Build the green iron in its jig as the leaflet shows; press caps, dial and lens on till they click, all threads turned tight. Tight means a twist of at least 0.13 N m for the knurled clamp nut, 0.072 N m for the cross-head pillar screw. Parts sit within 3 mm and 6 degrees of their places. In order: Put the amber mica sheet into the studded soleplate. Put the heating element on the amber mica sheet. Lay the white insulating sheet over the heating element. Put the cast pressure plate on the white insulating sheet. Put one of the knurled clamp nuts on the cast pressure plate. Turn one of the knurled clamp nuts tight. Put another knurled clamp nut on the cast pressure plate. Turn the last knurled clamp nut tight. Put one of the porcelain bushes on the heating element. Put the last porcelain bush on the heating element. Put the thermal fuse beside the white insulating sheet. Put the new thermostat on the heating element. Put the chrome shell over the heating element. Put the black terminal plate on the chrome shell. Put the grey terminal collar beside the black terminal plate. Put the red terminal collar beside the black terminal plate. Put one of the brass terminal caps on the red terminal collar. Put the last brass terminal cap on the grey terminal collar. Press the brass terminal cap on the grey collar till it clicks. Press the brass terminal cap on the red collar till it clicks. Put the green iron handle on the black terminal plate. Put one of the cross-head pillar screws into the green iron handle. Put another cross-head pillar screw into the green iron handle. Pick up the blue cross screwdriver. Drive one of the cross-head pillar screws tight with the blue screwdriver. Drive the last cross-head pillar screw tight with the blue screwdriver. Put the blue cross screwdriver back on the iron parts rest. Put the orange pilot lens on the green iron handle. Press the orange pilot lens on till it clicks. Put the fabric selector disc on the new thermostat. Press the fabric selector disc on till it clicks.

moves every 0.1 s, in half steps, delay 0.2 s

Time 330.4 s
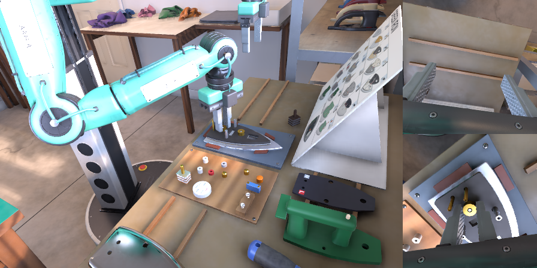C536 R505610398500600500581500559020e420571365 L535574454500600500548500588091e530492542

hold
R499494502
R499470502
R498444496
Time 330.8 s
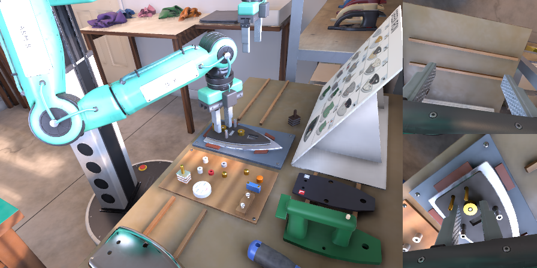C536 R505610398500600500581500559027e419571365 L535574454500600500548500588091e530492542

R486442477500510500500
R475456453500522500500
R463474432500530500500
R453486416500536500500
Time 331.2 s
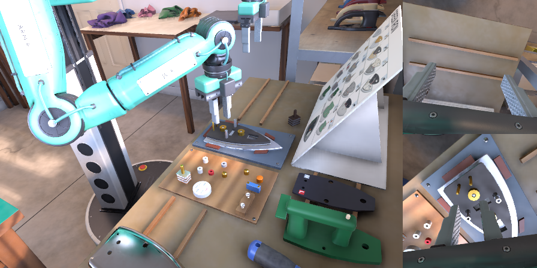C536 R504600394500600500584500555027e420571364 L535574454500600500548500588091e530492542

R452492411500540500500
R459496419500536500500
R473518450499522502500
R485536479
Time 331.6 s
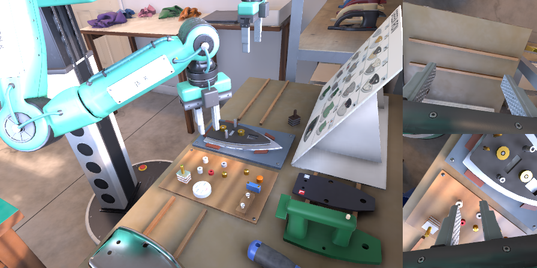C536 R495597377501600500595499531027e408569359 L534574454500600500548500588091e530492542

R496530495
hold
hold
hold
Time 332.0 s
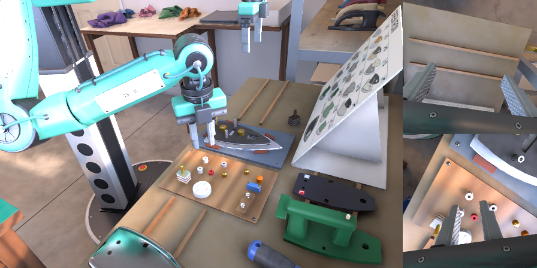C536 R493603372500600500597500525027e402568359 L535574454500600500548500588091e530492542

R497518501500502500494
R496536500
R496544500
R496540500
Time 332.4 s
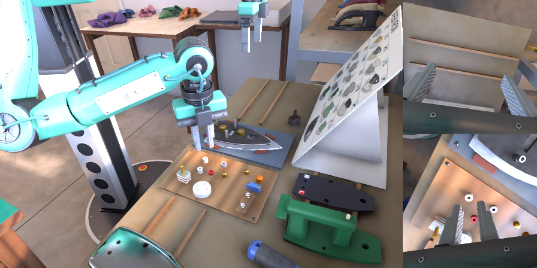C536 R492605372499600500597501524021e402569359 L535574454500600500548500588091e530492542

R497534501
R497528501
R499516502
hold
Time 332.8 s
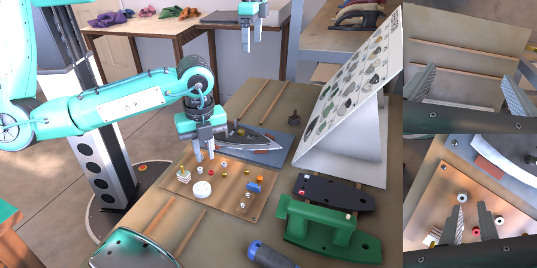C536 R492614372499600500597501524021e400569361 L535574454500600500548500588091e530492542

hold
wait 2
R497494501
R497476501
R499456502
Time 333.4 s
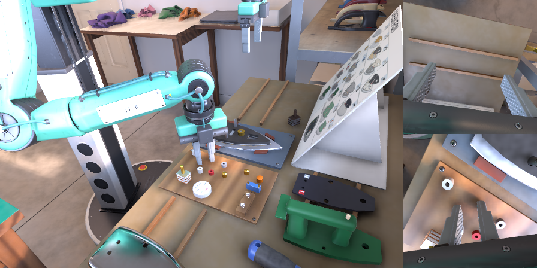C536 R492615372500600500597500524021e400569361 L535574454500600500548500588091e530492542

R500442500
R500440500
R499460502
R498484503
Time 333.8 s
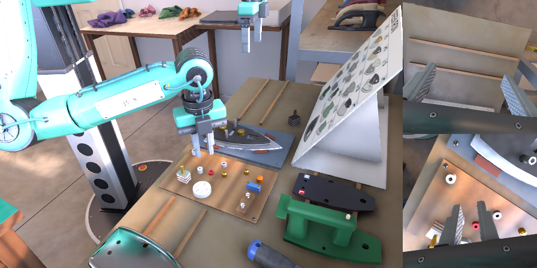C536 R492608372500600500597500524021e401569360 L535574454500600500548500588091e530492542

hold
hold
R490484512
R478474527e493498500
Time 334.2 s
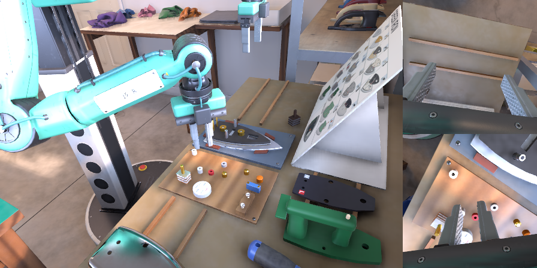C536 R492602372500600500597500524021e402569359 L535574454500600500548500588091e530492542

R465486540
R460508545
R473528532
R488538516
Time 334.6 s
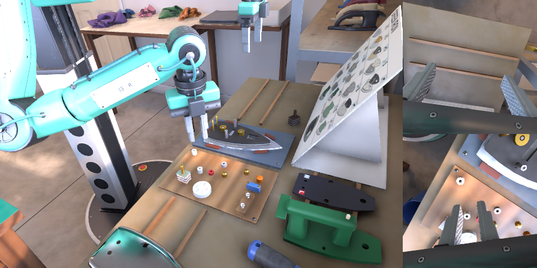C536 R488600376500600500597500524021e399568360 L535574454500600500548500588091e530492542

R499528502
R498510499501500498500
hold
hold
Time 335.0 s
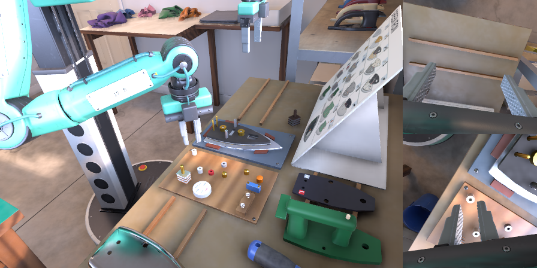C536 R485606380500600500597501524021e395569363 L535574454500600500548500588091e530492542

R499518502
R499538502
R499542502
R497534501
